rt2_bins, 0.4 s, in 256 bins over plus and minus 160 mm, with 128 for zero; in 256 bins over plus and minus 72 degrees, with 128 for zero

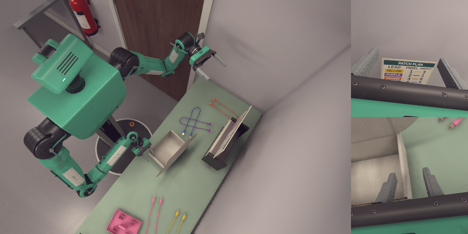R 384 2 125, 70 -10 -71, -13 -99 0, 48. L 463 452 613, 98 -19 -7, -19 -98 4, 110. Base. Camera 596 -108 1396, -18 31 -93, 81 58 4

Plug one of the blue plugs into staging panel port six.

0 139 136 117 128 128 128 144 128 128 128 128 128 128 0 128 128 128
